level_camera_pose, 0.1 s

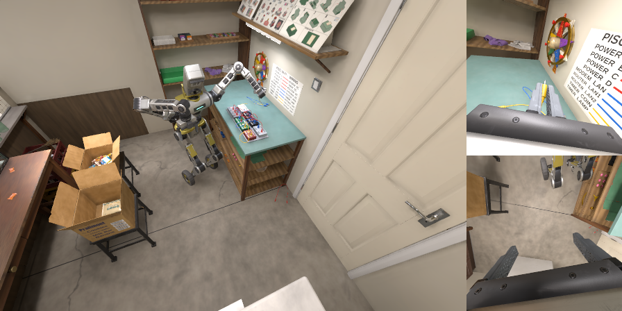R -269 772 894, 0 100 0, 71 0 71, 110. L 263 828 1652, 1 23 97, 100 0 -1, 10. Base. Camera 1882, 2 73 68, 100 -2 0
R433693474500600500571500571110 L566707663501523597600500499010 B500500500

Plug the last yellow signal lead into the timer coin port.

L575698654524517596597500476000
